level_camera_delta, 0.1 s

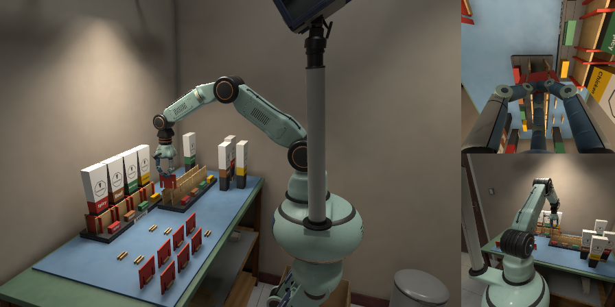R -286 511 1334, 1 100 1, -64 0 76, 0, tips 0 -8 144, 6 0 143, -8 6 146. Base. Camera 693, 0 29 96, 100 -1 0

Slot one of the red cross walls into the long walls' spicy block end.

R500504499504514501519t500519488i476490481m527481476 B500500500
